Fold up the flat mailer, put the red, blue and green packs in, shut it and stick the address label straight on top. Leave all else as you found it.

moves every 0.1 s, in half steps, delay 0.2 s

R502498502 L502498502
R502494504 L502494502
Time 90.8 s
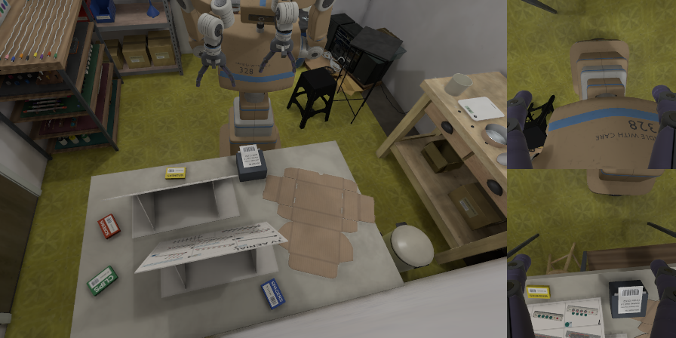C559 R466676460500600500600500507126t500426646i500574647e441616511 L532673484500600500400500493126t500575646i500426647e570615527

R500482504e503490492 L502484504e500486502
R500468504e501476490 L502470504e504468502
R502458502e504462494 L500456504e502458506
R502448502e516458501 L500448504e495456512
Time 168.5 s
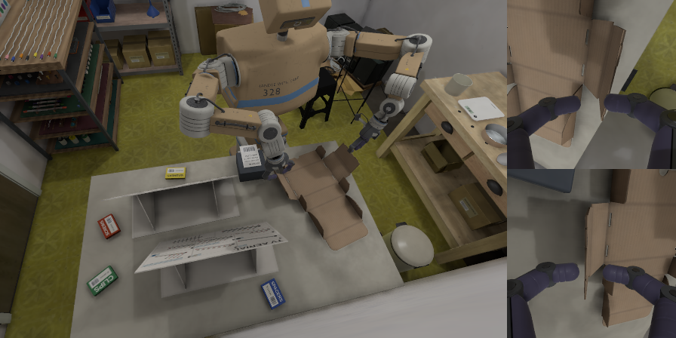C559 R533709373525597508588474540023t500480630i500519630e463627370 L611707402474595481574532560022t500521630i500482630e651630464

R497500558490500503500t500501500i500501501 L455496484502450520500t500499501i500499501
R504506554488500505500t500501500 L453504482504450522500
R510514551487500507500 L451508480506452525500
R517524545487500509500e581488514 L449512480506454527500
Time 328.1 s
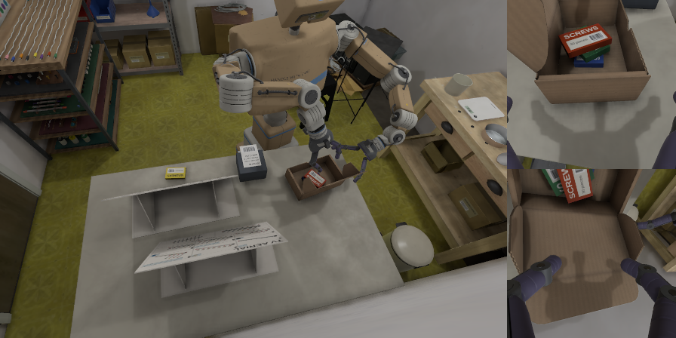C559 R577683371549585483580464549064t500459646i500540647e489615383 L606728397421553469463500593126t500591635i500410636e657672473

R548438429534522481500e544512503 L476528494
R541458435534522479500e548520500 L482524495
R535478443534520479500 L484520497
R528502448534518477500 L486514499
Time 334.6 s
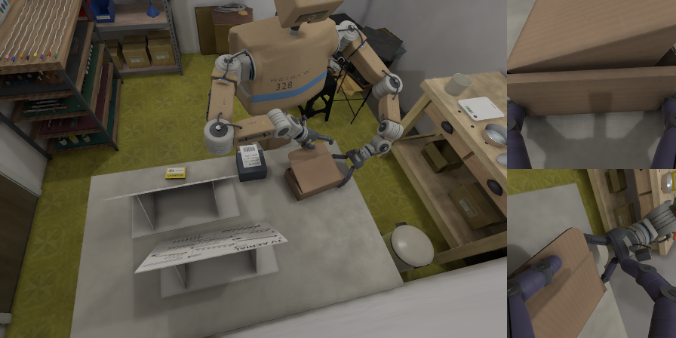C559 R578707408573566519569430478064t500460646i500540647e476656374 L598738394421553469463500593126t500577644i500429646e652677469

R498542506t500498500
R498538502
R500536498t500496500
R505536492t500493500e502518504
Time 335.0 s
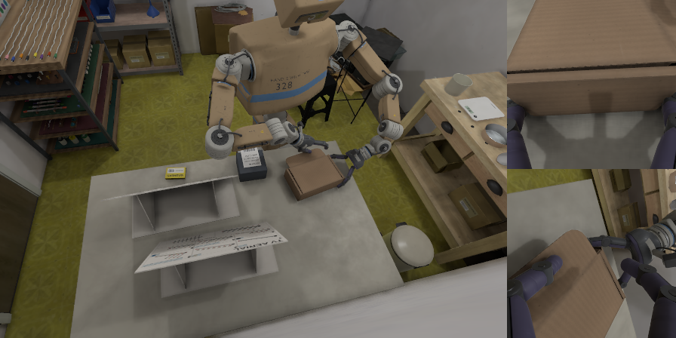C559 R577718410573566518569430479062t500462646i500540647e475665376 L598738394421553469463500593126t500577644i500429646e652677469

R507532487t500491500
R510524481t500490500
R508516481t500490501
R505504482t500491501 Lt500475507i500544506
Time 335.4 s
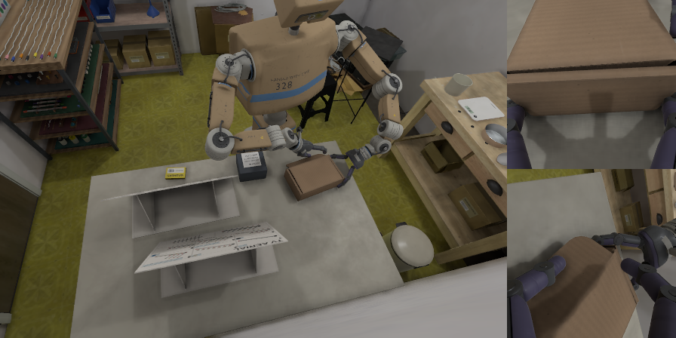C559 R578725409573566519569431479061t500463645i500540647e476668377 L598738394421553468463500593126t500577644i500428646e651677469

R505488482t500492501 L496500506500500500500
R505476482
R505466484t500498501 L493498508
R505460486t500502501
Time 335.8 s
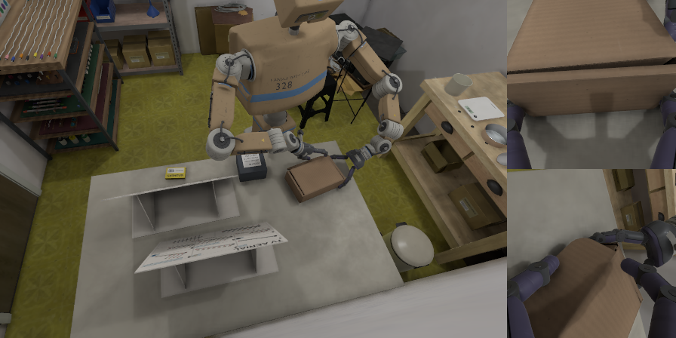C559 R579724406572566519569431478071t500453646i500540647e476667376 L599738393422553467461500592126t500576644i500427646e652677470

R505460484t500505500
R507462483t500507500
R508472479t500507500 Lt500477506i500546506
R508482473t500506500
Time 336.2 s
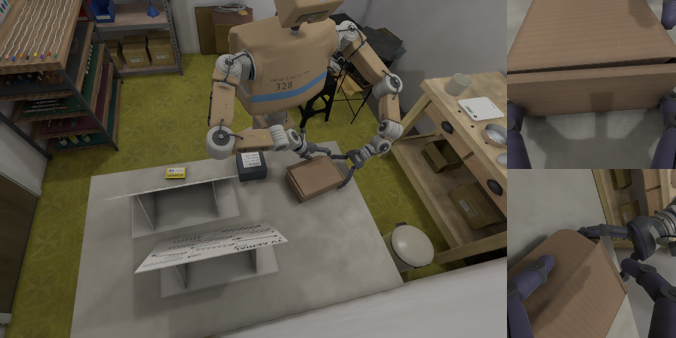C559 R580718403572566519569431478072t500452647i500540647e476663375 L598738393422553467461500592126t500576644i500427646e652677470

R506494476t500504500
R503504486
R503506490t500502500
Rt500501500
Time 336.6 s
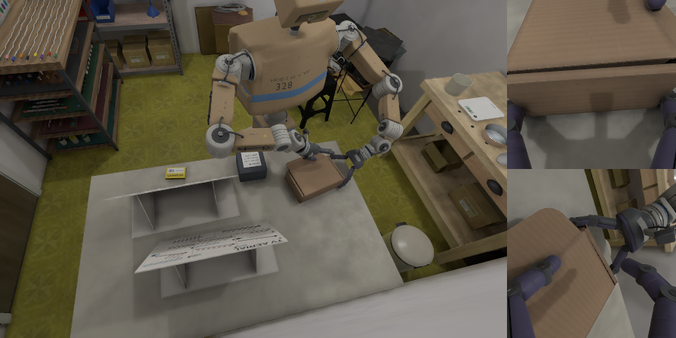C559 R581715399572566519569431479064t500459646i500540647e477661375 L598738393422553467461500592126t500576644i500427646e652677470

hold
Rt500499500
hold
R502500496
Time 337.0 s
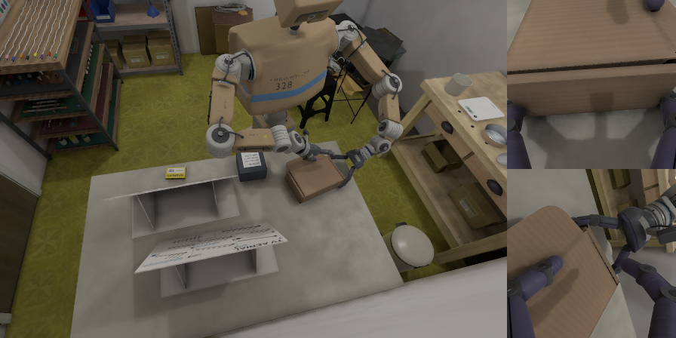C559 R581716399572566520569431478063t500461645i500540647e477661375 L598738393422553467461500592126t500576644i500427646e652677470

R498498502496498498500t500498501
R493496511496494498500
R486494523496494498500t500497501
R483496533498496498500
R483500535t500497500e494504502
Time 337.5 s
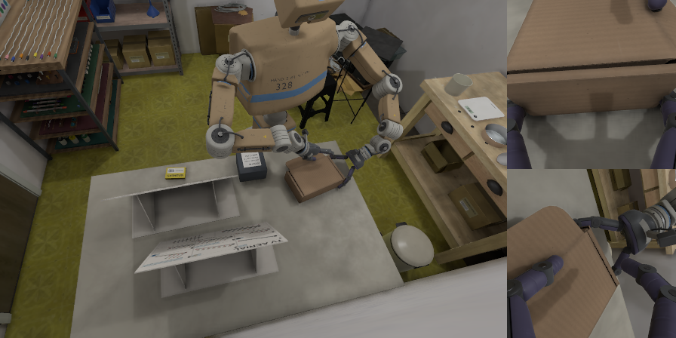C559 R580715401572566521569431481063t500461646i500540647e476661375 L598738394422553467461500592126t500577644i500428646e652677470

R486504531t500497500e496504502
R490502523e498500500
R493500515e498502500 Lt500477507i500547506
Rt500499500
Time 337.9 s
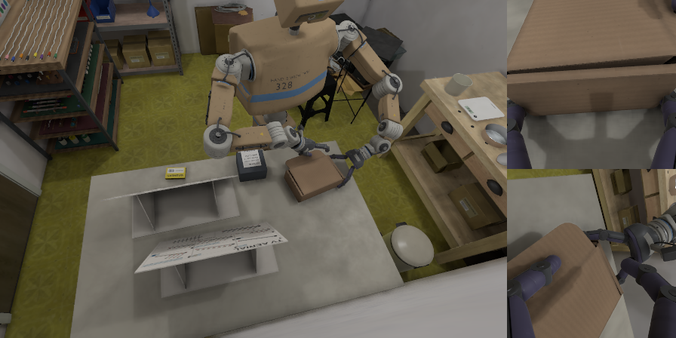C559 R577716407572566521569430481066t500458646i500540647e474662375 L598738394422553468462500592126t500577644i500428646e652677470

hold
R500498502
Lt500476507i500544506
Rt500500499
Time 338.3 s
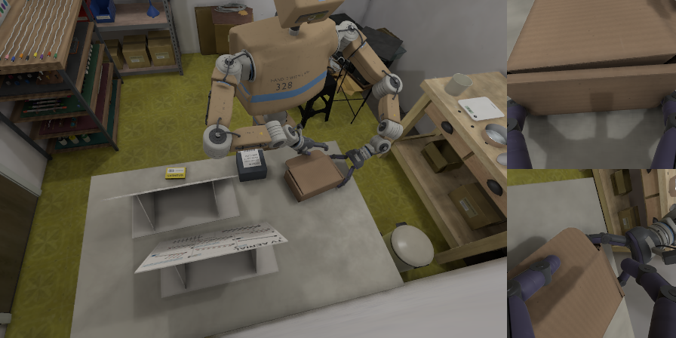C559 R577716408572566521569430481066t500458646i500540647e474662375 L598738394422553467462500592126t500578644i500429647e652677470

hold
R500498500t500501500
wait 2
R500498502
hold
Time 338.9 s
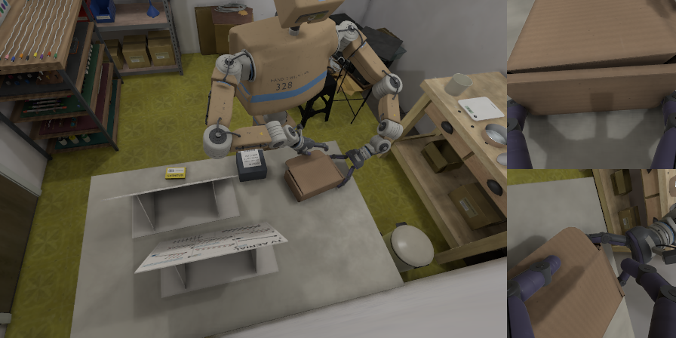C559 R577716407572566521569430481065t500459646i500540647e474662375 L598738394422553467462500592126t500578644i500429647e652677470

hold
R497502508
R495506514
R495510514
R495516512
R500522504500502500500
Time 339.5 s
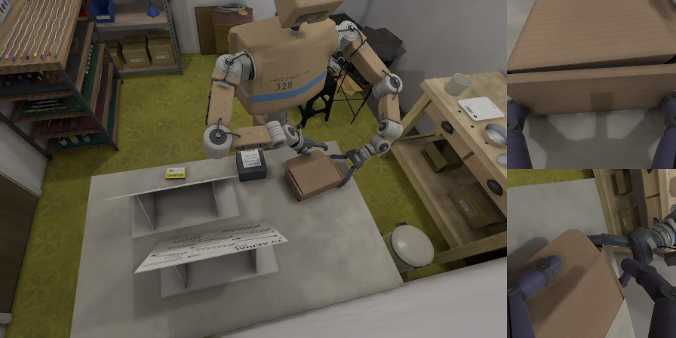C559 R576718409572566521569430481064t500459646i500540647e474664376 L598738394422553467462500592126t500578644i500429647e652677470

R505524492
R505518486
R507512485
R507504487
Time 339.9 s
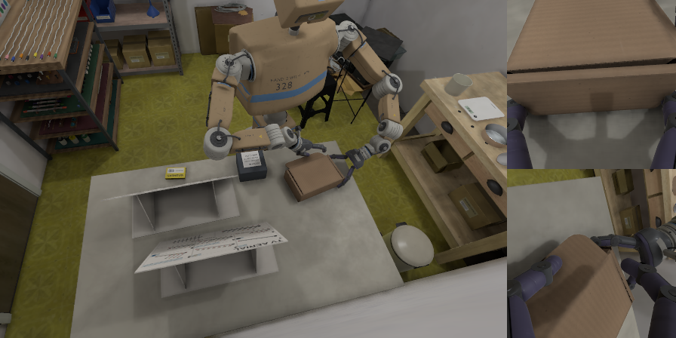C559 R576722409572566521569430481064t500460646i500540647e474666376 L598738394422553467462500592126t500578644i500429647e652677470

R507496487t500498500
R507490487t500498500
R505486488496500498500t500499500
R503482492
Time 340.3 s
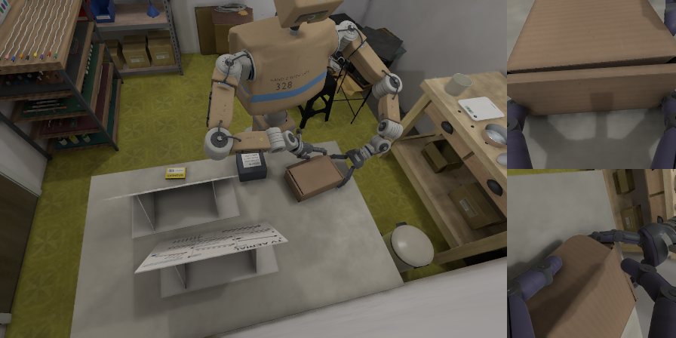C559 R578723406572566521570431480066t500458646i500540647e475666376 L598738394422553467461500592126t500578644i500429647e652677470

R502480494t500502500
R502484496t500503500
R502488496
R502490498t500504500
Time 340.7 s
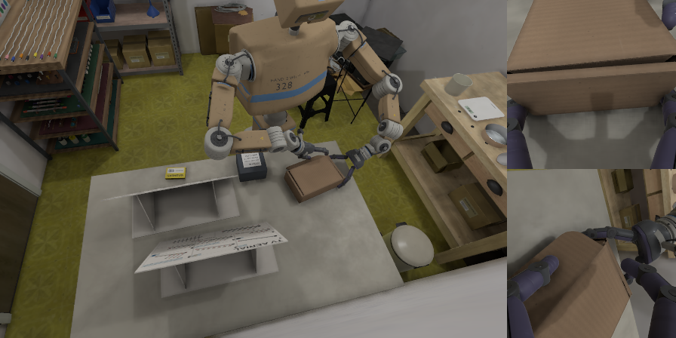C559 R578721405572566521569431481067t500456646i500540647e475665376 L598738394422553467461500592126t500578644i500429647e652677470

hold
Rt500504500
hold
Rt500496500i500506500
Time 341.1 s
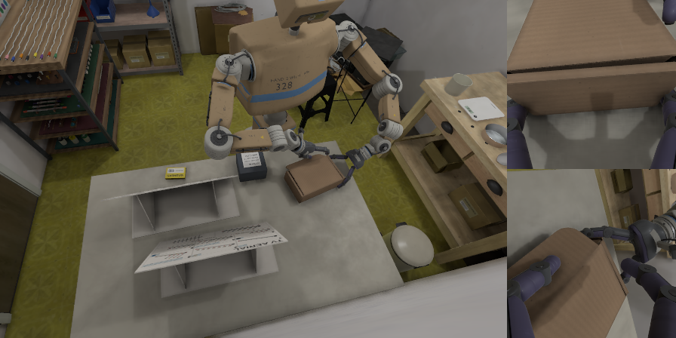C559 R578719405572566521569430481065t500458646i500540647e475664376 L598738394422553467461500592126t500578644i500429647e652677470

R500494504t500489501i500511500
R497492510t500487500
R494490520t500487500
R492490525t500490499
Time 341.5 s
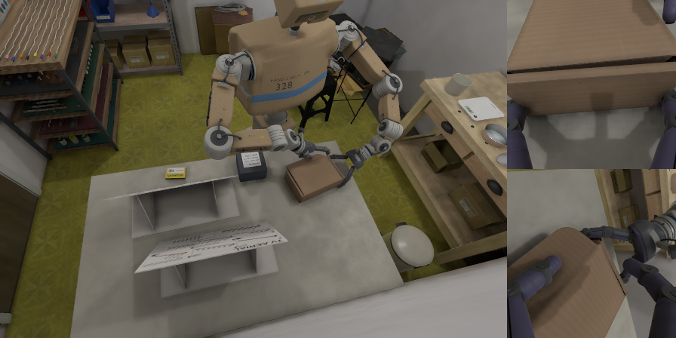C559 R578719405572566520569430481075t500455647i500547647e475664376 L598738394422553467461500592126t500578644i500429647e652677470

R492492529
R492496529
R492504527t500499500
R492510521t500501500
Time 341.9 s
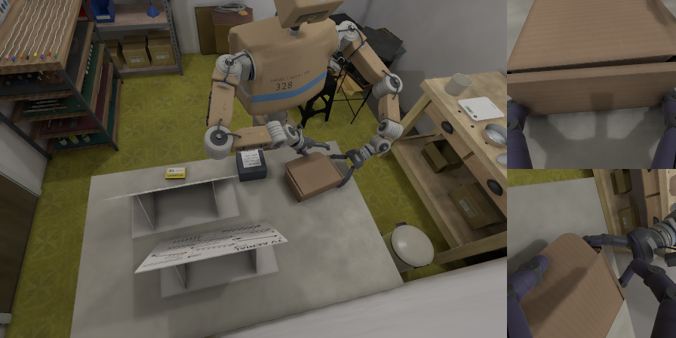C559 R577717410572566520569430481090t500444646i500551647e475664376 L598738394422553467462500592126t500578644i500430647e652677470

R495512516t500503500e504504502
R497510510t500505500e502502500
R500504506
hold
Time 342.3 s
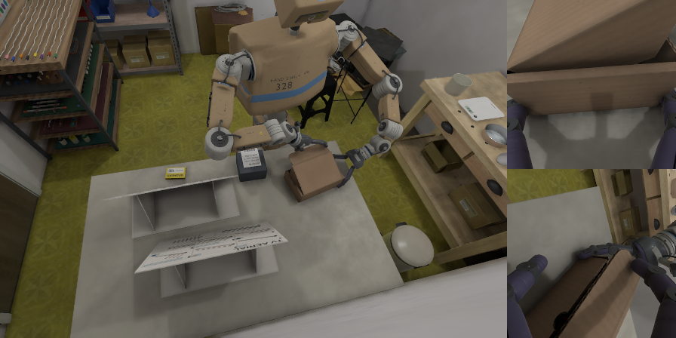C559 R576720414572566520569430481091t500444646i500551646e475666376 L598738394422553467462500592126t500578644i500430647e652677470

hold
R498486502i500499500
R498472500
R498460500
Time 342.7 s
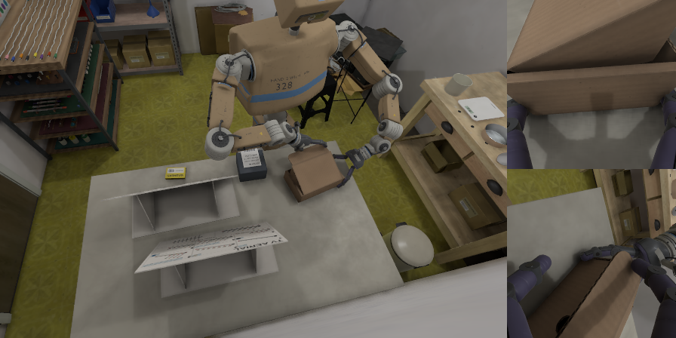C559 R576720414573566520569430481087t500448646i500551646e475666376 L598738394422553467462500592126t500579643i500430647e652677470

R498450498
R500446496
R502446496
R502454496
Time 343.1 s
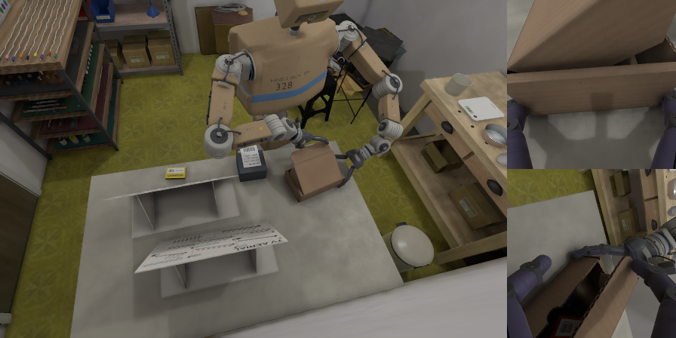C559 R575711413573566520569430481086t500448646i500551646e475659375 L598738394422553467462500592126t500579643i500430647e652677470

R502466498
R502482500
hold
hold
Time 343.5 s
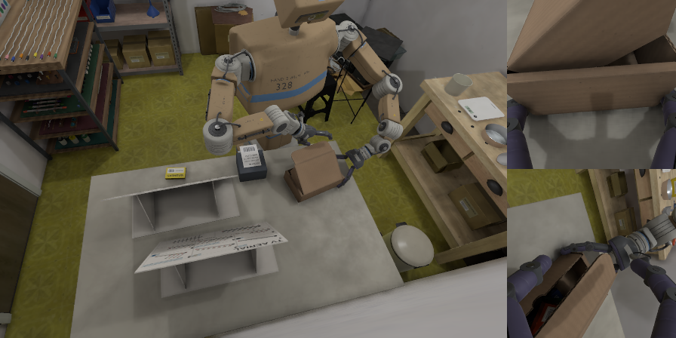C559 R576703412572566520569430481086t500448646i500551646e476654374 L598738394422553467462500592126t500579643i500430647e652677470

hold
R500488498
R500478496
R502472494
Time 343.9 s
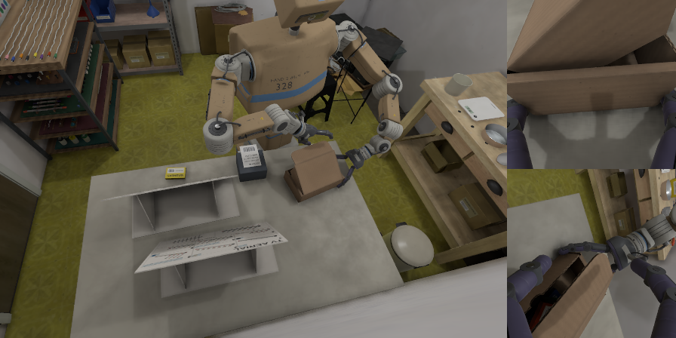C559 R576703412572566520569430481086t500448646i500551646e476653374 L598738394422553467462500592126t500579643i500430647e652677470

R505468492
R505474490
R505488490
R505498492
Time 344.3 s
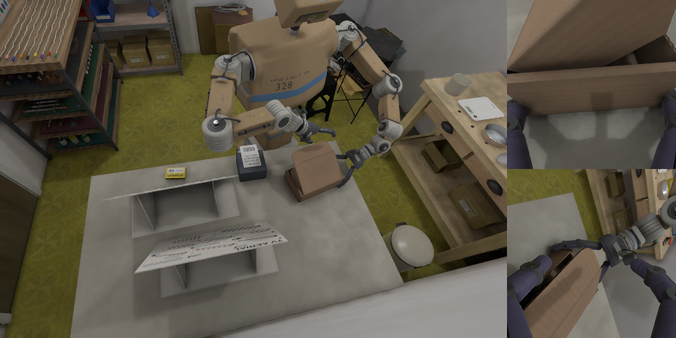C559 R577697410572566520569430481086t500448646i500551646e476649374 L598738394422553467462500592126t500579643i500430647e652677470

R504502494
R502506494
R500510498
R500514500
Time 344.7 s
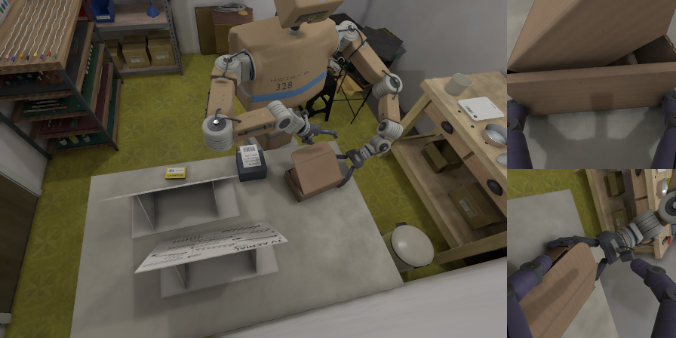C559 R578697408572566520569430481086t500448646i500551646e476649374 L598738394422553467462500592126t500579643i500430647e652677470

R500516500
R500518500e498510500
R500522498e498508500
R500522496e498512500
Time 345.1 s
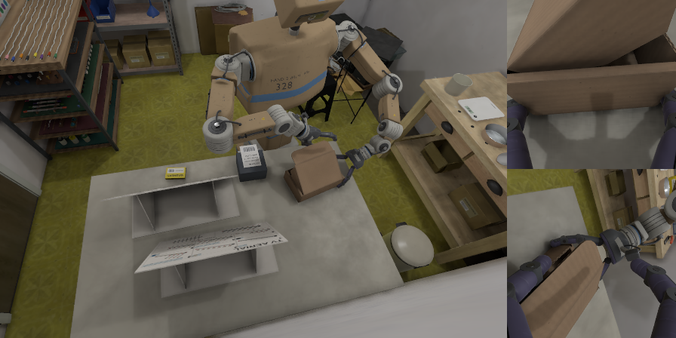C559 R578701407572566520569430481086t500448646i500551646e476652374 L598738394422553467462500592126t500579643i500430647e652677470

R502522496e504522502
R502522494e504520502
R503520492
R505516490
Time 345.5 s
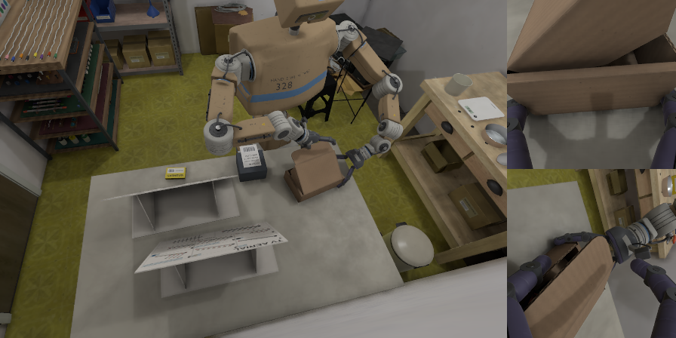C559 R579706406572566521569430481086t500448646i500551646e476655374 L598738394422553467462500592126t500579643i500430647e652677470

R505510492
R502506494 Lt500475507i500543505
R502500498t500501501
hold
